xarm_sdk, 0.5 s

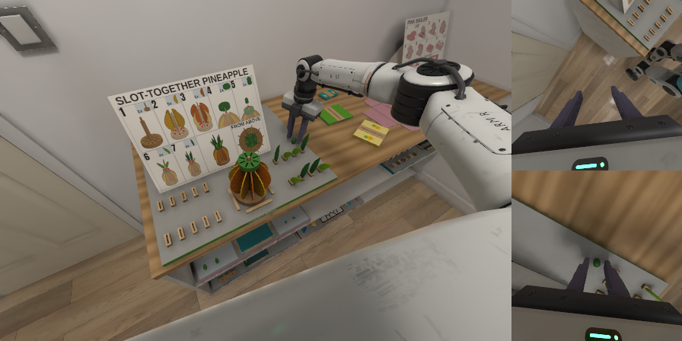R 614 -339 47, 0 0 -100, -86 -51 0, 36. L 407 472 332, 0 0 -100, -57 -82 0, 70. Base. Head -18 52. Camera 142 -23 532, 59 -19 -79, -31 -95 0
right.set_servo_cartesian([614.5, -339.2, 46.6, 179.9, 0.1, -59.6])
right.set_gripper_position(238)
left.set_servo_cartesian([406.6, 472.4, 332.4, -179.9, 0.1, -34.7])
left.set_gripper_position(464)
base.move(0.0, 0.0, 0.0)
head.move(-18.0, 51.9)

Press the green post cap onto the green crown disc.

right.set_servo_cartesian([614.0, -339.5, 37.0, 180.0, 0.0, -59.6])
right.set_gripper_position(0)
base.move(-0.1, 0.0, 0.0)
